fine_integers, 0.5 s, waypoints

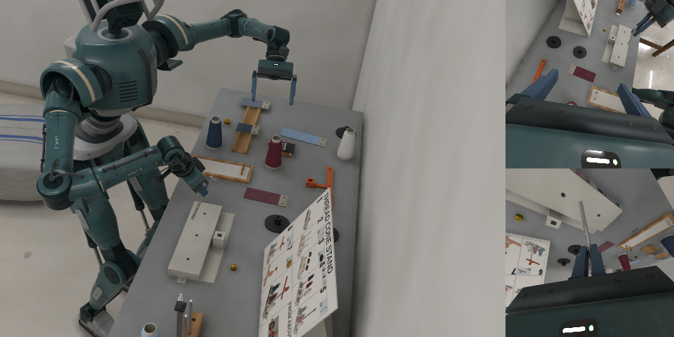R 447 -118 157, 20 47 -86, -93 38 -1, 7. L 449 254 295, 36 -63 -69, -87 -49 0, 110. Base. Camera 1197 -1261 1283, -37 71 -60, 85 52 9
44690,-11828,15746,-14870,22118,4012,695,44923,25350,29524,22180,-13008,9563,11000,0,0,0

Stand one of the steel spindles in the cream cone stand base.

42458,-8729,15387,-10447,20447,4943,13,44906,25322,29540,22187,-13011,9566,11000,8,1,1
